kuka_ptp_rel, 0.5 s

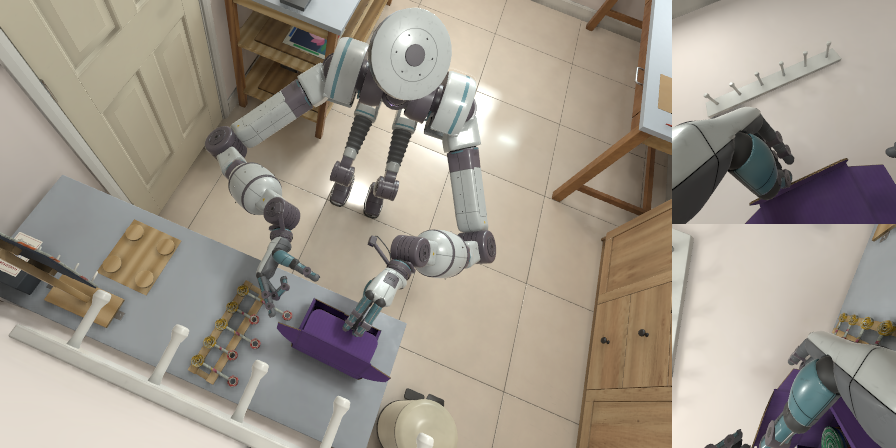R joints 95 43 -44 112 12 -43 158, 916 -105 212, 57 80 20, 82 -53 -21, 86, tips 21 -14 152, 21 130 153, 9 55 93. L joints 101 30 -37 106 11 -50 47, 954 65 262, 81 -29 -50, -51 6 -86, 4, tips 19 -42 151, 33 -68 156, 5 -65 154. Torso joints 195. Base. Camera 1173 -42 1285, -41 -1 -91, -29 95 12

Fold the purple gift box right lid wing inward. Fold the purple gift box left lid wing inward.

R: PTP_REL {A1 -0.07, A2 0.05, A3 0.04, A4 0.02, A5 -0.01, A6 0.06, A7 0.04}
R: GRIP(85.9)
L: PTP_REL {A1 -4.39, A2 1.63, A3 8.74, A4 0.42, A5 10.84, A6 0.28, A7 8.95}
L: GRIP(2.5)
L: SET_thumb({thumb_x 1.5, thumb_y -2.8, thumb_z 1.1})
L: SET_index({index_x -2.0, index_y 1.8, index_z -1.1})
